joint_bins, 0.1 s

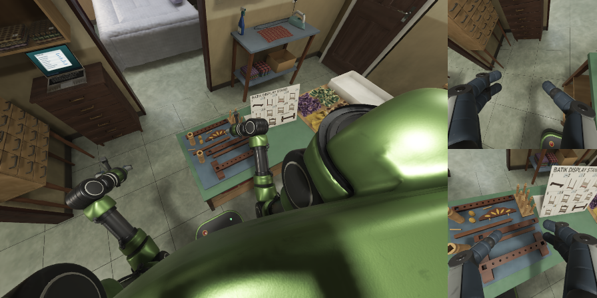R joints 17 -9 128 31 -86 76, 516 -318 363, 58 -34 -74, -25 -94 23, 67, tips 0 -43 145, 12 42 146, -12 42 146. L joints 17 -8 130 31 -89 69, 524 316 387, 65 33 -68, 16 -94 -30, 67, tips 0 42 146, 12 -42 147, -12 -42 147. Torso joints 845. Base. Head -26 61. Camera 92 -29 1033, 43 -21 -88, -43 -90 0

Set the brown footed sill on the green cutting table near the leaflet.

128 126 119 126 141 149 136 128 128 128 128 128 128 128 128 128 128 128 128 128 128 128 137 128 128 128 128 128 128 128 128 128 128 128 128 128 128 128
